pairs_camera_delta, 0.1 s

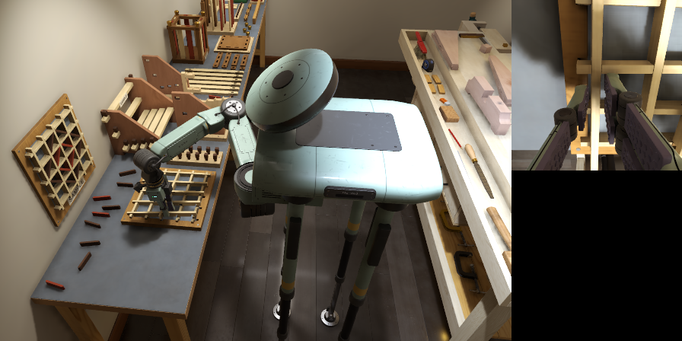R -333 148 1423, 11 72 68, 9 -69 72, 16. Base. Camera 1133, -1 -74 -68

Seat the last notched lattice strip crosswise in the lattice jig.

position x=+0 y=-1 z=+1 rotation rx=+0.0 ry=-0.3 rz=+0.3 grip=-16 | base forward=+0 left=+0 turn_left=+0.0
